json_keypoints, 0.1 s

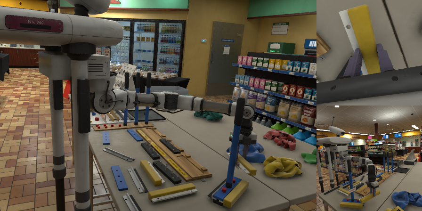R 817 -285 95, 0 1 -100, 90 -44 0, 30. Base. Camera -149 -934 583, 57 78 -24, 81 -58 6
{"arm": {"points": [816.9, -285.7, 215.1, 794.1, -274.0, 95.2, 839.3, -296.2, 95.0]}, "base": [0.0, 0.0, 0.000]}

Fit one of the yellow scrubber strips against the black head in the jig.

{"arm": {"points": [803.6, -247.9, 223.1, 794.8, -240.7, 103.2, 809.5, -254.3, 103.0]}, "base": [-0.1, 0.0, 0.000]}
